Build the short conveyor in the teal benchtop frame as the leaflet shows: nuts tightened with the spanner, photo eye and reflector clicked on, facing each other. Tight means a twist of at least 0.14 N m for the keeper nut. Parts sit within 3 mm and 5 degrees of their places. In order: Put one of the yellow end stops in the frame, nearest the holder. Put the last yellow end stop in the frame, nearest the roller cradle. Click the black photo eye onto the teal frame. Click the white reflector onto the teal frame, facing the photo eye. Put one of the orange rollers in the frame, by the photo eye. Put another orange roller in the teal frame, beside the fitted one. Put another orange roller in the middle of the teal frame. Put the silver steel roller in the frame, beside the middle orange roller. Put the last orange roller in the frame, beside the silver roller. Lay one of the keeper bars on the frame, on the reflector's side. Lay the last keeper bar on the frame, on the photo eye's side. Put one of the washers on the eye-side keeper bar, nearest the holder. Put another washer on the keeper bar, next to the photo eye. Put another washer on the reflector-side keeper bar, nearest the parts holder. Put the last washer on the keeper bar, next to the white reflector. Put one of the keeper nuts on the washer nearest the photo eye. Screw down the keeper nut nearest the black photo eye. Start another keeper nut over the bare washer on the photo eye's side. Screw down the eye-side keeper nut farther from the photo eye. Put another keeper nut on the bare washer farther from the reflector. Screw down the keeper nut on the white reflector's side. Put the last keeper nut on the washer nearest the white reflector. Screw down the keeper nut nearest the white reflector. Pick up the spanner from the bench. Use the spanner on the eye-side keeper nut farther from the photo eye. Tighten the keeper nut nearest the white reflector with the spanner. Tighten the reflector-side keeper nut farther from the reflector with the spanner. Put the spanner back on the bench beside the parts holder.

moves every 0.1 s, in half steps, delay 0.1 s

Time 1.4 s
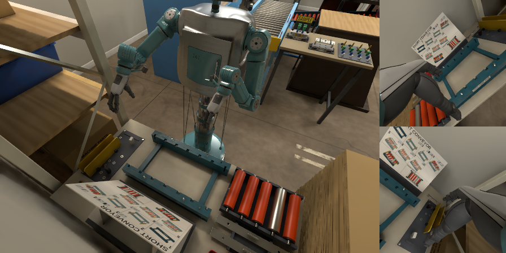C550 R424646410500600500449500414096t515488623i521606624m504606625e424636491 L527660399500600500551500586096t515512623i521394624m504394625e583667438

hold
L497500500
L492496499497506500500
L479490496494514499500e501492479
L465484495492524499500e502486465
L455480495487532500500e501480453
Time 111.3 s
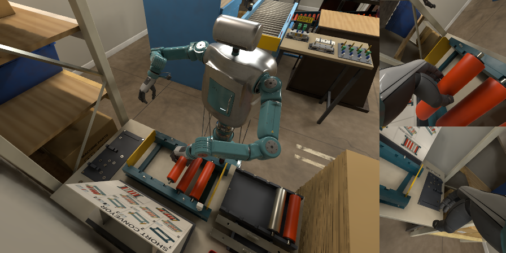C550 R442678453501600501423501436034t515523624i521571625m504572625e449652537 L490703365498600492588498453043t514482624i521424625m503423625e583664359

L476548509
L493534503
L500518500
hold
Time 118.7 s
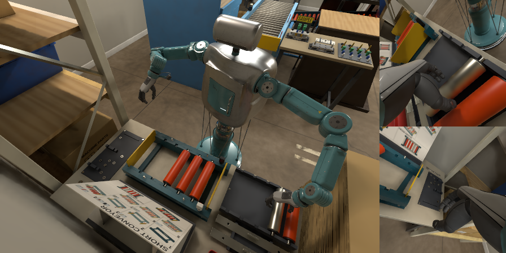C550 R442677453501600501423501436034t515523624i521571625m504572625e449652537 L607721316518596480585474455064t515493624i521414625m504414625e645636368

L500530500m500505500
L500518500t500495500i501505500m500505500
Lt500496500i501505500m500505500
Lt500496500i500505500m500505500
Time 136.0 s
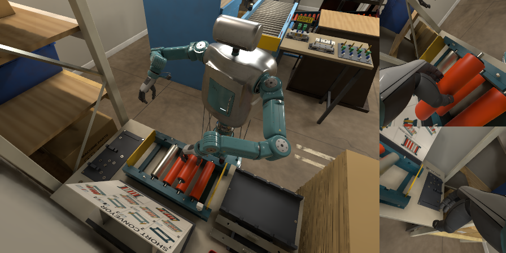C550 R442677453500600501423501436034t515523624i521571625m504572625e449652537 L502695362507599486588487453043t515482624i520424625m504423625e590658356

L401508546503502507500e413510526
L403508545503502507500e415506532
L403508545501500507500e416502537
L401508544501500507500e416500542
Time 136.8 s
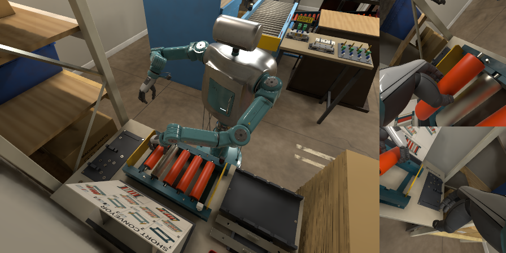C550 R442677453500600501423501436034t515523624i521571625m504572625e449652537 L460701381499600491588497452043t514482624i520424625m504423625e553660372

L457550520
L479546506
L493534501
L500516500
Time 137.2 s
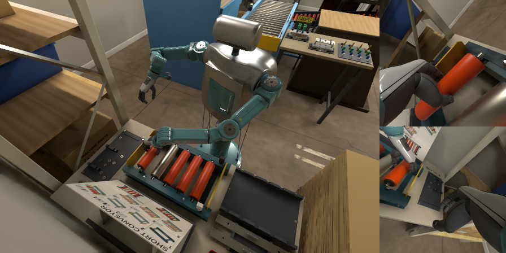C550 R442678453501600501423501436034t515523624i521571625m504572625e449652537 L451711385497600492588499452043t514482624i520424625m504423625e544661382

hold
hold
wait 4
L502500499
L502504499501500502500
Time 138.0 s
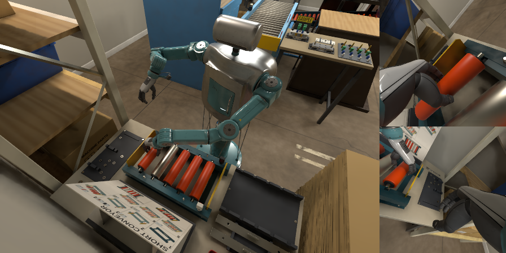C550 R442678453501600501423501436034t515523624i521571625m504572625e449652537 L451713385496600492588499453043t514482624i520424625m504423625e544662382

L502508499t505458484
L502508499
L502508499
L500508500
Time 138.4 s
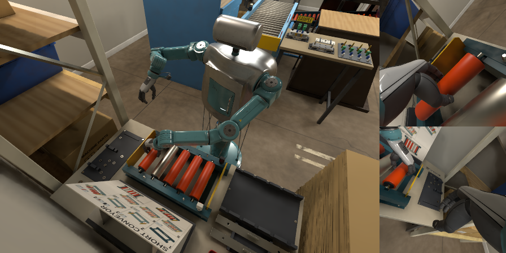C550 R442678453501600501423501436034t515523624i521571625m504572625e449652537 L452715385496600492588500452043t515482624i520424625m504424625e544663382

L500508500
L500508500
L500508500
L500508503
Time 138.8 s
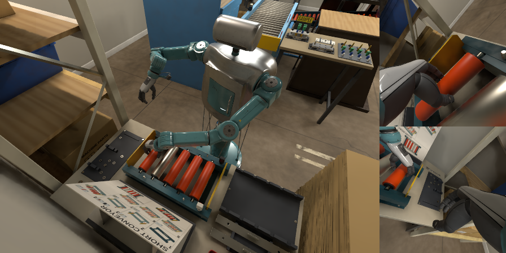C550 R442678453501600501423501436034t515523624i521571625m504572625e449652537 L452717384496600492588500453043t515482624i520424625m504424625e544664383

L501508502
hold
L500502500
hold
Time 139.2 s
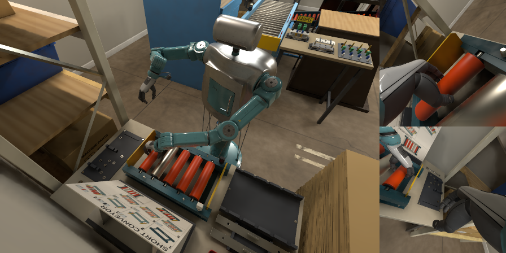C550 R442677453501600501423501436034t515523624i521571625m504572625e449652537 L452719385495600492588500452043t515482624i520424625m504424625e544665384

hold
Lt502473493i500518496m500510498
Lt500495500i500503500m500502500
Lt500501500i500499500m500499500
Lt500501500i500498500m500498500
L502502499502500499500t500501500i500498500m500498500
Lt500501500i500498500m500498500
Lt500508500i500493500m500493500
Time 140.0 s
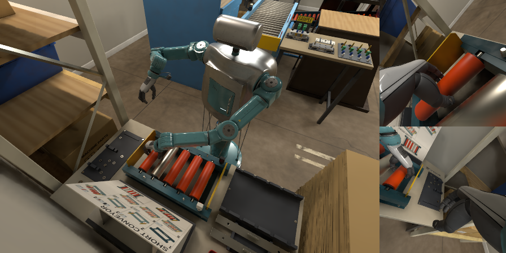C550 R442678453501600501423501436034t515523624i521571625m504572625e449652537 L452719385496600493588500452048t515485625i520421625m503421626e544665384

Li500491500m501491500
Lt500505500i501494500m501495500
Li501500500m501500500
L500496500
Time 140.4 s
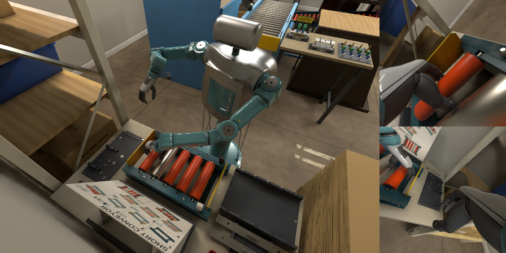C550 R442677453501600501423501436034t515523624i521571625m504572625e449652537 L452719385496600493588500452063t515491625i520413625m504413626e544665384

L500472500t500499500
L502444496500498500500t500498500i500502500m500503500
L514422486500494500500t500492500i500507500m500508500
L534420472500490500500t500489500i500512500m500512500
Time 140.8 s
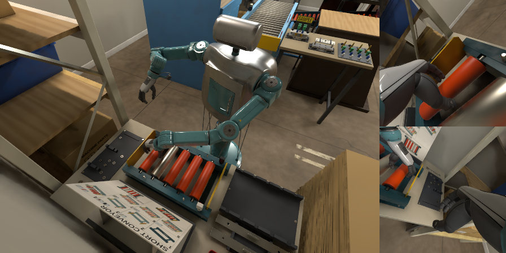C550 R442677453501600501423501436034t515523624i521571625m504572625e449652537 L452713385496600493588500453060t515491625i521415625m504416626e545663382

L559444452502480499500t500489500i500512500m500513500e565490434
L578472437502472499500t500490500i500511500m500507500e584502432
L587490430503468497500t500497500i500506500m500506500e593508440
L587492430504468499500t500496500i500504500
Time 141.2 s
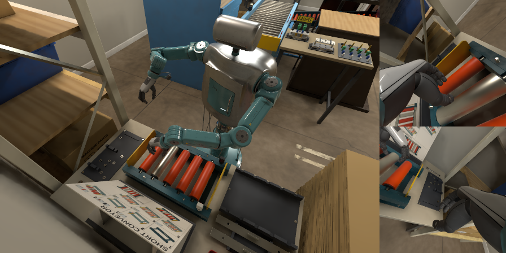C550 R442678453501600501423501436034t515523624i521571625m504572625e449653537 L463701375497600492594500465035t515479625i521429626m505429626e557661369

L586490428503468500500t500498499i500502499m500502499
L586490428502468499500t501489497i500507498m500504498
L587490430502468499500t500498500i500502500m500501500
L587490430503468497500t500493499i500504500m500503500
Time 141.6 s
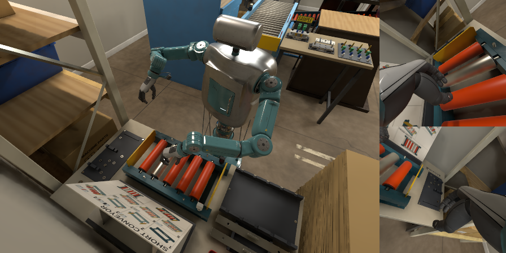C550 R442677453501600501423501436034t515523624i521571625m504572625e449652537 L482699360498600493599501489025t515474624i521434625m505433625e577662360

L586490428502468499500t501490497i499506498m500504499
L586490428503468500500t500502500i500497500m500499500
L587490430503468500500t499506502e581478489
L587492430502468499500
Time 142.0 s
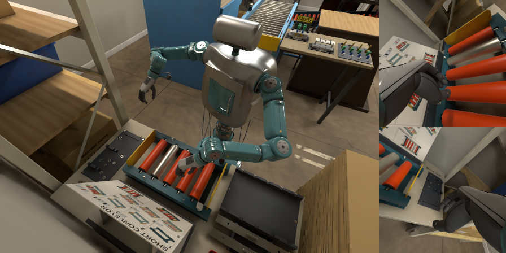C550 R442678453501600501423501436034t515523624i521571625m504572625e449652537 L500697345500600495599501512013t516465622i521439624m505436624e595661356

L586490428502468499500
L586492428503468500500t500501500
L587496430503468500500
L587502430502468499500
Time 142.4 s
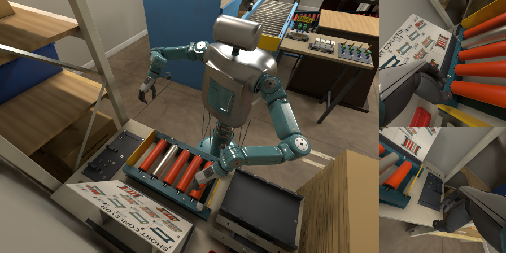C550 R442677453501600501423501436034t515523624i521571625m504572625e449652537 L518695330501600497594501535025t515474625i521433625m505433625e611656356

L586516431502468499500
L583528431501468502500
L581538432501468502500
L582542433500468500500
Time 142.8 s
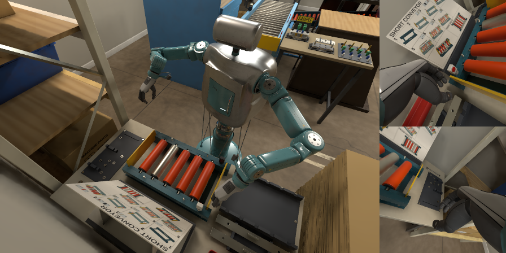C550 R442677453501600501423501436034t515523624i521571625m504572625e449652537 L536698315501600498583500556026t515474624i521433625m505433625e623653358

L581544435500466500500
L581544435501466502500
L581544435501468502500
L579544436500470500500
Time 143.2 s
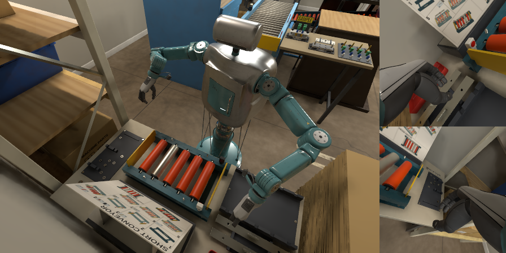C550 R442677453501600501423501436034t515523624i521571625m504572625e449652537 L554707301500600500567500575026t515474624i521433625m505433625e629651360

L570540443500472500500
L558536454500476500500
L537534470500484500500e494504499
L519532485
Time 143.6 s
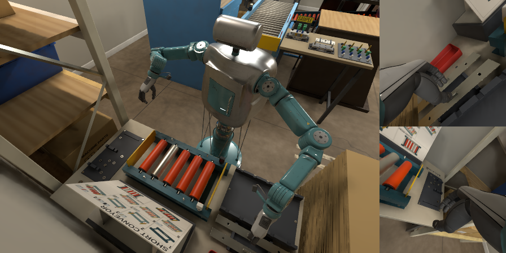C550 R442677453501600501423501436034t515523624i521571625m504572625e449652537 L568716289500600501550500586026t515474624i521433625m505433625e630653361

L505518493
hold
hold
hold
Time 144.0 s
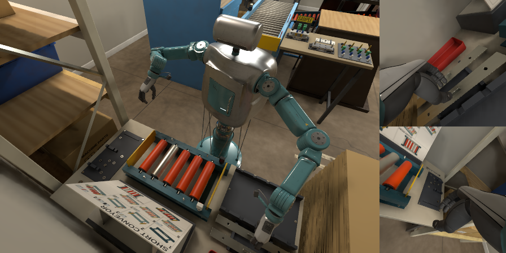C550 R442678453501600501423501436034t515523624i521571625m504572625e449652537 L571720287500600501548500588026t515474624i521433625m505433625e629653361

hold
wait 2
L501520502
L501538502497498500500t500497500i500501500m500502500
L501544502t500495500i500503500m500504500
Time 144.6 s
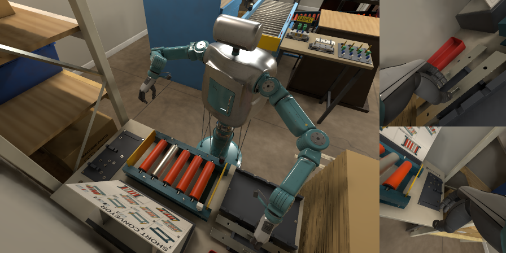C550 R442677453501600501423501436034t515523624i521571625m504572625e449652537 L571723287500600500548500588025t515474624i521433625m505433625e629654361

L500534500t500495500m500504500
L500520500t500495500i500503500m500505500
Lt500495500i500503500m500505500
Lt500496500i500503500m500505500
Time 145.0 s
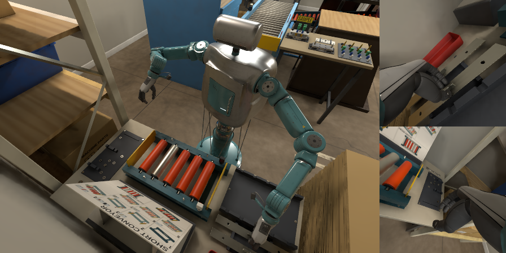C550 R442677453501600501423501436034t515523624i521571625m504572625e449652537 L571729287500600499547501588015t515468624i521436625m505438625e627657361

Lt500496500i500504500m500505500
L500500500t500495500m500505500
Lt500500499i500504500m500505500
Lt500501499i500504500m500505500
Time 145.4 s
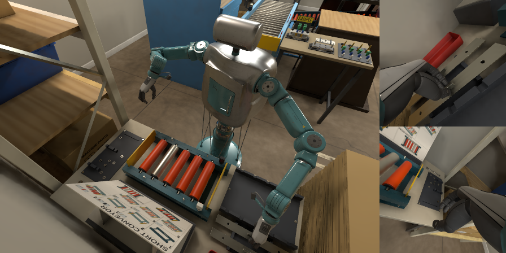C550 R442677453501600501423501436034t515523624i521571625m504572625e449652537 L571729287500600499547501588006t515464625i521440625m505444625e627657361

Lt500501500m499500500
Li500504500
Lt500501500i500504500
Li500504501
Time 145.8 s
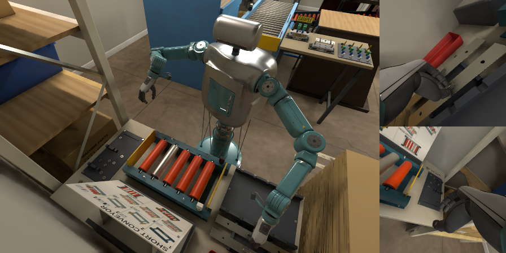C550 R442677453501600501423501436034t515523624i521571625m504572625e449652537 L571728287500600499547501588005t515465625i521445625m504445626e627657361

Lt500498500i500503500m500501500
Lt501492498i500503498m501503499
Lt501485496i499507496m501505498
Lt502482494i499510495m501506497
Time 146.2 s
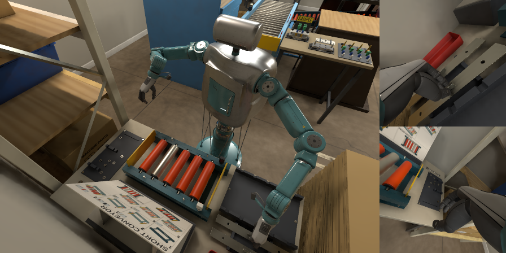C550 R442677453501600501423501436034t515523624i521571625m504572625e449652537 L571729287500600499547501588003t515464624i521447625m504446625e627657361

hold
L500494500m500506497
L498474501
L494446502
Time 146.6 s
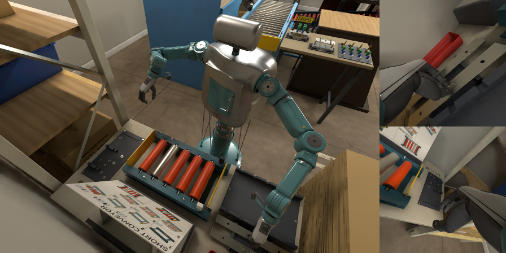C550 R442678453501600501423501436034t515523624i521571625m504572625e449652537 L571728287500600499547500588001t515463624i521447625m504446625e627657361

L485418507
L476402512
L467394516
L461394519
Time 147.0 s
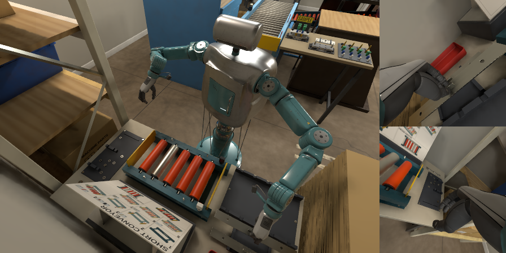C550 R442677453501600501423501436034t515523624i521571625m504572625e449652537 L567711289500600499547501588001t515463624i521447625m504446625e630651361

L446404526
L431418532
L415442541503500500500
L406466545
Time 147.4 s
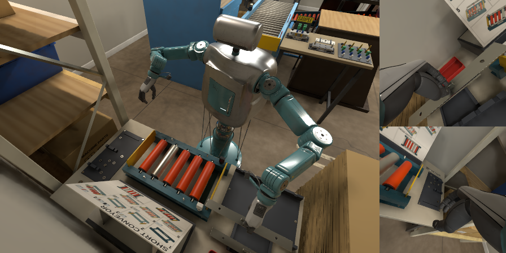C550 R442677453500600501423501436034t515523624i521571625m504572625e449652537 L555692295500600499547501588001t515463624i521447625m504446625e628649359

L398484549e434516482
L395494549
L397498550
L397500550
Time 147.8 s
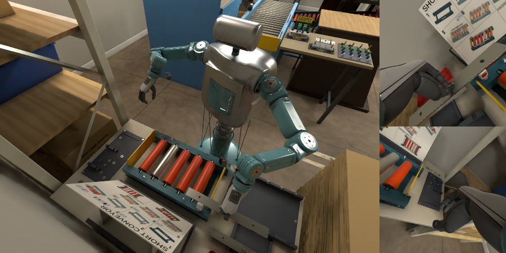C550 R442678453500600501423501436034t515523624i521571625m504572625e449652537 L534689305500600500547500588001t515463624i521447625m504446625e614652355

L397498550500502500500
L397498550
L397498550
L398498549
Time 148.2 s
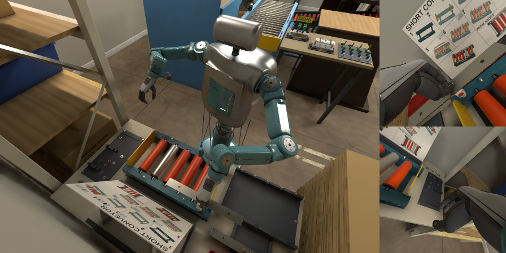C550 R442677453500600501423501436034t515523624i521571625m504572625e449652537 L512689316500600500547500588001t515463624i521447625m504446625e596656355

L398498549e406496517
L397500550e405492523
L397502550e404492531
L399508550e405494538
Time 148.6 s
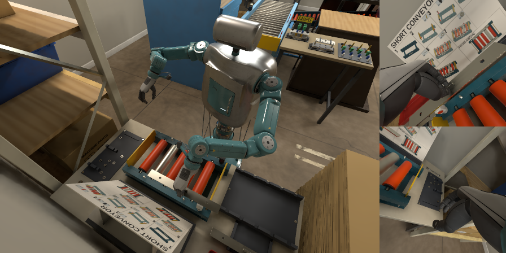C550 R442678453500600501423501436034t515523624i521571625m504572625e449652537 L490689326500600500547500588001t515463624i521447625m504446625e575656358

L406522545e413496545
L416538542
L441552529
L467560516
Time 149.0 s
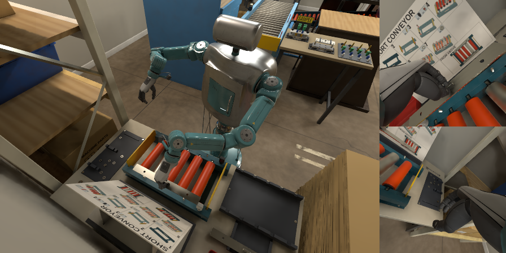C550 R442677453500600501423501436034t515523624i521571625m504572625e449652537 L471695336500600500547500588001t515463624i521447625m504446625e557655368

L488554504
L497538500
L500520500
hold
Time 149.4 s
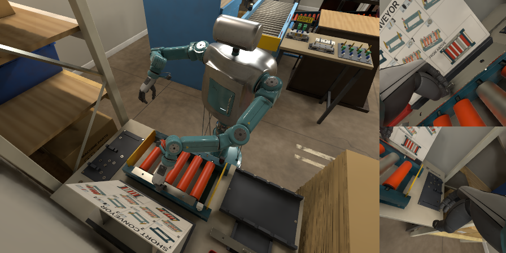C550 R442678453501600501423501436034t515523624i521571625m504572625e449652537 L468706337500600500547500588001t515463624i521447625m504446625e552659372

hold
hold
Lt501484494i499509497m500507497
hold
hold
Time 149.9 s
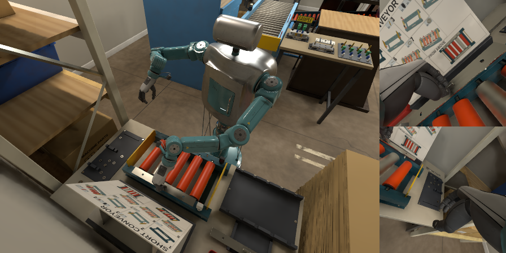C550 R442677453501600501423501436034t515523624i521571625m504572625e449652537 L468706337500600500547500588001t515462624i521447625m504446625e553660373

hold
hold
L501500502
L501504502499500498500
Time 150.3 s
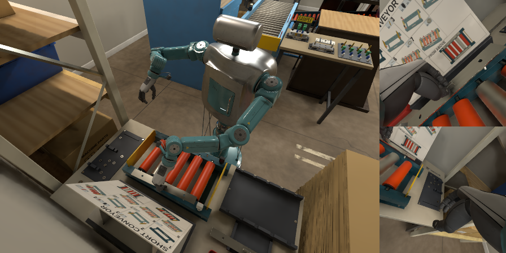C550 R442678453501600501423501436034t515523624i521571625m504572625e449652537 L468706337500600500547500588001t515462624i521446626m503447625e553660373

L503508500497502497500
L500510500
L500512500
L500512500
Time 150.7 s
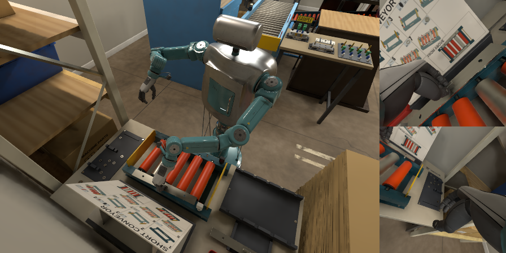C550 R442678453501600501423501436034t515523624i521571625m504572625e449652537 L469708337501600499548500588001t515462624i521446626m503447625e553660373

L500510500
L500510500
L501514502
L500500500
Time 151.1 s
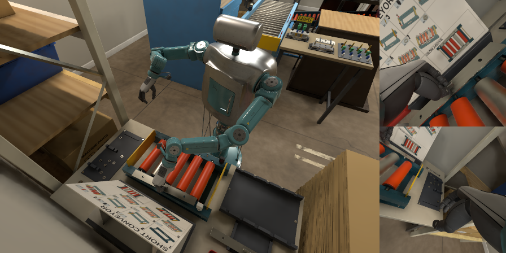C550 R442677453500600501423501436034t515523624i521571625m504572625e449652537 L469709337501600499548501588001t515462624i521446626m503447625e552661373

hold
hold
hold
L500500500
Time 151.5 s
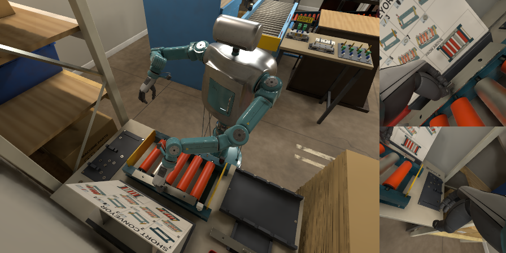C550 R442678453501600501423501436034t515523624i521571625m504572625e449652537 L469709337501600499548500588001t515462624i521446626m503447625e552661373

hold
hold
L501494502
L501486502
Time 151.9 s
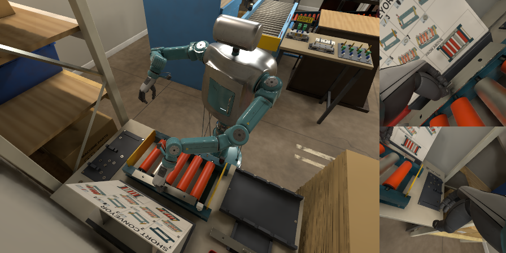C550 R442677453501600501423501436034t515523624i521571625m504572625e449652537 L469709337501600499548500588001t515462624i521446626m503447625e552661373

L500484500
hold
L500496500
hold
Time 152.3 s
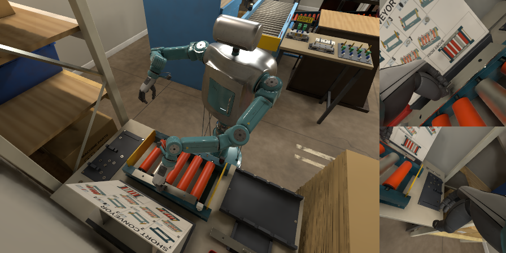C550 R442677453501600501423501436034t515523624i521571625m504572625e449652537 L469707337501600499548500588001t515462624i521446626m503447625e553660373

hold
hold
hold
Lt500484494i499510496m501507496
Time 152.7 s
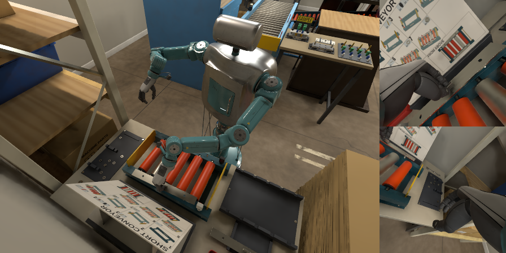C550 R442677453501600501423501436034t515523624i521571625m504572625e449652537 L469707337501600499548500588001t515462624i521446626m503447625e553660373

hold
hold
L500498500498502501500
L500502500494506505500
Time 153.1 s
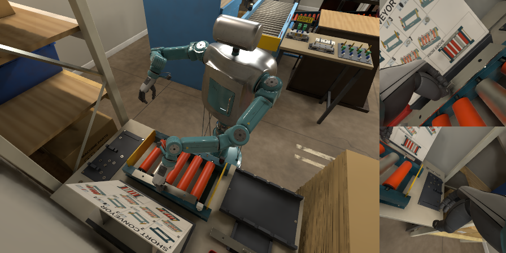C550 R442677453501600501423501436034t515523624i521571625m504572625e449652537 L469707337501600499548500588001t515462624i521446626m504447625e553660373

L501504502492508506500
L501508502495506504500
L500510500497504503500
L498510501
